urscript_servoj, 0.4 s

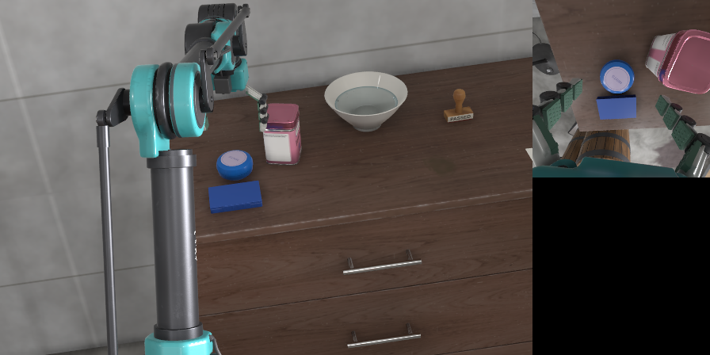R joints -34 34 107 0 90 5, 809 370 114, 0 0 -100, 49 -87 0, 116. Camera -319 -766 1174, 58 55 -60, 63 -77 -10
servoj([-0.6002, 0.5921, 1.8750, -0.0006, 1.5725, 0.0934])
rq_move(0)

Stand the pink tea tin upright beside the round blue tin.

servoj([-0.5196, 0.6543, 1.7108, -0.0013, 1.5684, 0.0176])
